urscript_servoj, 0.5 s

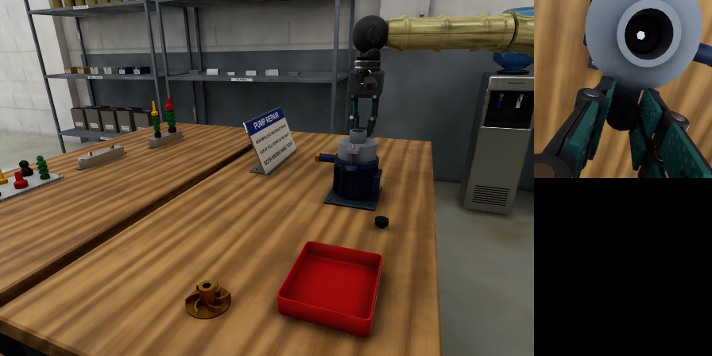R joints 144 57 45 97 -64 -91 116, 706 -443 174, 1 -1 -100, 100 6 1, 26. Torso joints 425. Camera 491 472 390, 46 -81 -36, -88 -48 -3
servoj([2.5126, 0.9987, 0.7900, 1.6953, -1.1239, -1.5840, 2.0170])
rq_move(196)
set_torso([0.425])

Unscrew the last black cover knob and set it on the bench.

servoj([2.4413, 1.0314, 0.8976, 1.6959, -1.1654, -1.6314, 1.0142])
rq_move(220)
set_torso([0.426])
